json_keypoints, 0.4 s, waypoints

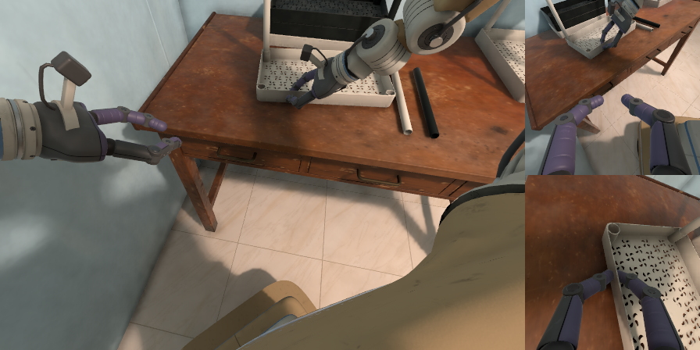R 500 -381 25, 66 24 -71, 59 -76 29, 0, tips 0 -5 145, 0 8 146. L 418 -62 137, 14 -80 -59, -99 -13 -5, 26, tips 0 21 146, 0 -21 147. Camera 116 -42 403, 48 -32 -82, -55 -83 0
{"right": {"points": [420.7, -410.4, 110.0, 494.0, -373.9, 21.7, 505.7, -389.1, 27.4], "thumb": [0.0, -5.4, 145.1], "index": [0.0, 8.3, 146.3]}, "left": {"points": [401.9, 33.7, 208.2, 395.5, -64.6, 136.1, 440.6, -58.8, 138.5], "thumb": [0.0, 21.3, 146.4], "index": [0.0, -20.8, 146.9]}}

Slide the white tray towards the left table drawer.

{"right": {"points": [417.9, -382.9, 109.8, 490.3, -344.5, 21.7, 502.5, -359.3, 27.5], "thumb": [0.0, 16.2, 132.4], "index": [0.0, -25.8, 124.0]}, "left": {"points": [401.7, 33.6, 208.2, 395.3, -64.7, 136.0, 440.6, -58.8, 138.5], "index": [0.0, -21.2, 147.0]}}
